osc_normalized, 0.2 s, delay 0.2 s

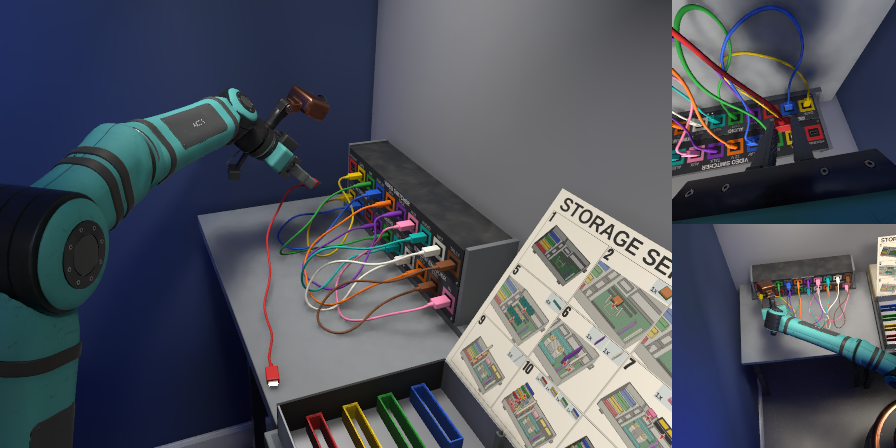R 946 -54 141, 48 -52 -71, 74 67 0, 19. Camera -97 -401 641, 85 23 -48, 27 -96 2

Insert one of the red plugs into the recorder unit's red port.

[0.003, -0.119, -0.047, 0.001, 0.000, -0.003, 1.00]
